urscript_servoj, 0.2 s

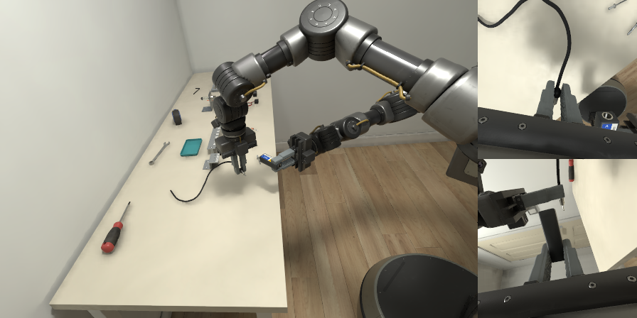R joints 57 -14 -83 67 -2 2 -35, 491 364 125, 15 99 0, 0 0 -100, 19. L joints 113 -4 123 83 62 26 -2, 577 434 108, 1 0 -100, -24 -97 0, 11. Torso joints 651. Camera 49 812 606, 66 -48 -58, -65 -75 -13
servoj([0.9920, -0.2387, -1.4473, 1.1725, -0.0288, 0.0314, -0.6192]) # right
rq_move(211) # right
servoj([1.9761, -0.0764, 2.1504, 1.4471, 1.0754, 0.4594, -0.0376]) # left
rq_move(229) # left
set_torso([0.651])

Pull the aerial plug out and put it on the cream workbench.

rq_move(255) # right
servoj([1.9013, -0.0343, 2.0890, 1.4737, 1.0964, 0.3753, -0.2911]) # left
rq_move(255) # left
